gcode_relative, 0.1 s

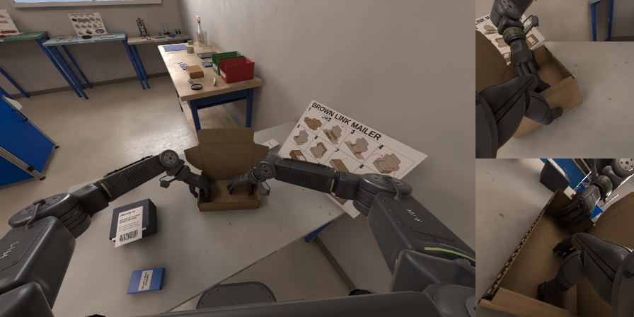R 478 -41 14, 0 1 -100, 19 98 1, 66, tips 13 0 104, 18 78 106, 3 79 105, -11 79 103, -23 79 90. L 459 119 28, -30 -3 -95, 1 100 -3, 10, tips 13 -32 102, 18 -54 105, 3 -55 105, -10 -55 102, -23 -55 92. Base. Camera 131 -6 610, 68 -5 -74, -7 -100 0

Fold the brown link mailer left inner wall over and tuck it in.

T1 G91 G1 X0.0 Y0.0 Z0.0 A0.0 B0.0 C0.0 S64.0
T2 G91 G1 X0.0 Y-0.1 Z-2.2 A-0.4 B0.1 C-0.1 S0.5
T2 M100 (thumb) -1.0 2.9 2.1
T2 M100 (index) 0.0 -1.5 0.2
